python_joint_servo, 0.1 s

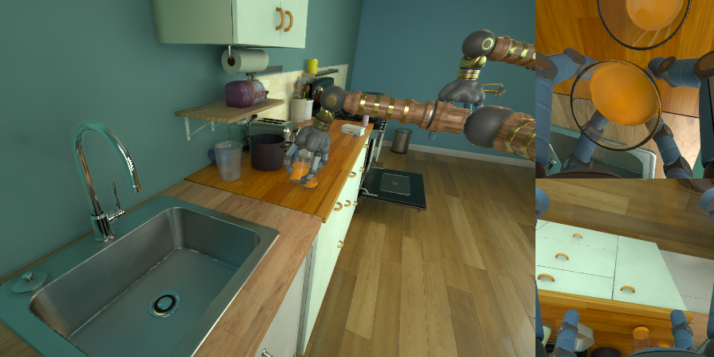R joints 51 102 -76 108 105 -100 -31, 632 -231 255, 0 0 -100, 0 100 0, 195, tips 0 -110 179, 109 0 179, 0 109 179, -109 0 179. L joints -41 87 84 78 -85 -76 38, 883 241 105, 27 18 -95, -23 -94 -24, 66, tips 0 48 179, 48 -1 178, -1 -38 178, -46 0 179. Torso joints 297. Camera 181 809 501, 77 -47 -44, -51 -86 2
right.servo_j([0.898, 1.774, -1.322, 1.883, 1.841, -1.739, -0.537])
right.gripper.move(0.195)
right.move_thumb(0.000, -0.110, 0.179)
right.move_index(0.109, 0.000, 0.179)
right.move_middle(0.000, 0.109, 0.179)
right.move_ring(-0.109, 0.000, 0.179)
left.servo_j([-0.713, 1.522, 1.471, 1.359, -1.479, -1.324, 0.662])
left.gripper.move(0.066)
left.move_thumb(0.000, 0.048, 0.179)
left.move_index(0.048, -0.001, 0.178)
left.move_middle(-0.001, -0.038, 0.178)
left.move_ring(-0.046, 0.000, 0.179)
torso.move(0.297)

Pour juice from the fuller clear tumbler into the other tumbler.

left.servo_j([-0.716, 1.513, 1.444, 1.329, -1.519, -1.334, 0.694])
left.gripper.move(0.052)
left.move_thumb(0.000, 0.026, 0.171)
left.move_index(0.020, 0.000, 0.168)
left.move_middle(0.000, -0.010, 0.165)
left.move_ring(-0.017, 0.000, 0.167)
